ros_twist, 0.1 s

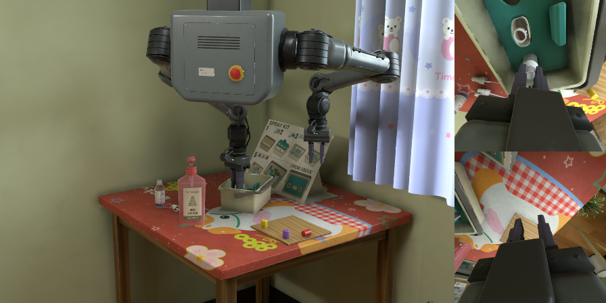R 440 -180 212, 0 0 -100, 15 -99 0, 29. L 380 115 95, 0 0 -100, -43 -90 0, 17. Base. Camera -1818 -705 815, 90 35 -24, 37 -93 0

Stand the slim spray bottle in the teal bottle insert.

right_twist: {linear: {x: 0.000, y: 0.000, z: 0.000}, angular: {x: 0.00, y: 0.00, z: 0.00}}
right_gripper: {position: 0.029}
left_twist: {linear: {x: 0.000, y: 0.000, z: 0.000}, angular: {x: 0.00, y: 0.00, z: 0.00}}
left_gripper: {position: 0.032}
cmd_vel: {linear: {x: 0.000, y: 0.000}, angular: {z: 0.00}}
